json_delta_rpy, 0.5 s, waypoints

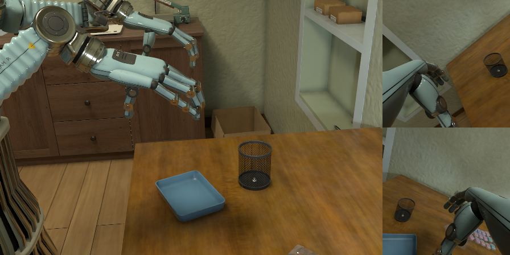R 545 -261 278, 6 20 -98, 99 -10 4, 108, tips 16 23 126, 25 155 127, 7 155 127, -11 156 122, -28 156 103. L 558 80 264, 0 0 -100, -100 0 0, 108, tips 16 -23 126, 25 -155 127, 6 -155 127, -11 -156 122, -28 -156 103. Camera 574 -1031 605, 3 90 -43, 100 -6 -5

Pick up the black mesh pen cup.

{"right": {"position": {"x": 114.2, "y": 40.2, "z": -119.4}, "rotation": {"roll": 29.9, "pitch": -5.5, "yaw": -15.2}, "middle": {"middle_x": 0.0, "middle_y": -0.1, "middle_z": 0.0}, "ring": {"ring_x": 0.0, "ring_y": -0.1, "ring_z": 0.0}}, "left": {"position": {"x": -0.2, "y": 0.0, "z": 0.1}}}
